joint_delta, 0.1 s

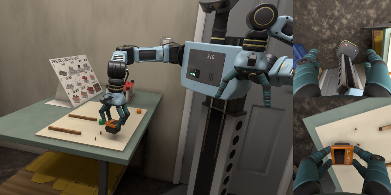R joints 84 32 -91 91 -96 85 -59, 499 -111 882, 0 0 -100, 47 -88 0, 47, tips 19 -31 130, 19 32 131, -19 32 131, -19 -32 131. L joints 132 85 -99 133 -63 111 -9, 301 301 1091, 0 0 -100, 48 -88 0, 112, tips 19 66 131, 19 -66 131, -19 -66 131, -19 66 131. Torso joints 670. Base. Camera 894 606 1237, -59 -76 -28, -80 59 9

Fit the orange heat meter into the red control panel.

R505501504502505507500485t500514497i500477494m500478495r500521495 B500500500
